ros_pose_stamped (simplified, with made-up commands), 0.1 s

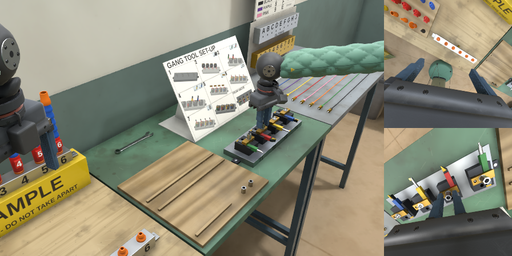R 523 -753 946, 0 0 -100, 52 86 0, 22. L 743 6 1207, 0 0 -100, 0 -100 0, 110. Camera 350 268 1559, 33 -78 -53, -92 -40 0
right_pose: {position: {x: 0.5225, y: -0.7528, z: 0.9463}, orientation: {x: -0.268, y: -0.963, z: 0.001, w: 0.002}}
right_gripper: {position: 0.0218}
left_pose: {position: {x: 0.7434, y: 0.0056, z: 1.2071}, orientation: {x: -1.000, y: -0.001, z: 0.001, w: 0.001}}
left_gripper: {position: 0.1100}

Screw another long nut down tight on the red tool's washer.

right_pose: {position: {x: 0.5226, y: -0.7523, z: 0.9462}, orientation: {x: -0.141, y: -0.990, z: 0.001, w: 0.002}}
right_gripper: {position: 0.0032}
left_pose: {position: {x: 0.7435, y: 0.0056, z: 1.2072}, orientation: {x: -1.000, y: -0.001, z: 0.001, w: 0.002}}
